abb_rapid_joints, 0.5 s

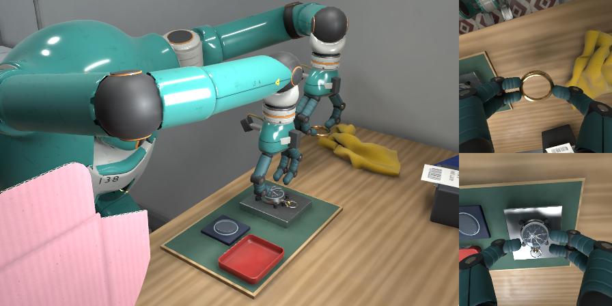R joints 132 29 -81 86 101 -87 -5, 472 95 51, 0 2 -100, 0 100 2, 39, tips 0 -29 130, 12 27 130, -12 27 130. L joints 112 92 -62 116 -75 97 126, 458 294 104, 0 1 -100, 28 96 1, 44, tips 0 33 131, 12 -28 131, -12 -28 131. Torso joints 310. Base. Camera 870 -577 501, -54 72 -44, 79 61 2
T_ROB_R: MoveAbsJ [131.5,28.7,-80.5,85.6,101.1,-86.5,-5.0], vmax, fine, tool0;
T_ROB_R: g_MoveTo 39.5;
T_ROB_R: Set_thumb [0.0,-29.2,129.5];
T_ROB_R: Set_index [11.5,27.4,130.4];
T_ROB_R: Set_middle [-11.5,27.4,130.4];
T_ROB_L: MoveAbsJ [111.9,92.3,-62.2,116.5,-74.6,96.7,126.3], vmax, fine, tool0;
T_ROB_L: g_MoveTo 44.2;
T_ROB_L: Set_thumb [0.0,33.4,130.7];
T_ROB_L: Set_index [11.5,-27.7,130.6];
T_ROB_L: Set_middle [-11.5,-28.1,130.5];
Set_torso [309.8];
Set_base [0.0,0.0,0.0];

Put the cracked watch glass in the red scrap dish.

T_ROB_R: MoveAbsJ [130.5,28.6,-81.0,86.3,100.2,-85.6,-4.4], vmax, fine, tool0;
T_ROB_R: g_MoveTo 38.9;
T_ROB_R: Set_thumb [0.0,-29.0,129.5];
T_ROB_R: Set_index [11.5,26.9,130.4];
T_ROB_R: Set_middle [-11.5,26.9,130.4];
T_ROB_L: g_MoveTo 29.6;
T_ROB_L: Set_thumb [0.0,19.4,125.5];
T_ROB_L: Set_index [11.5,-16.8,125.9];
T_ROB_L: Set_middle [-11.5,-17.2,126.5];
Set_base [-0.1,-0.1,0.0];
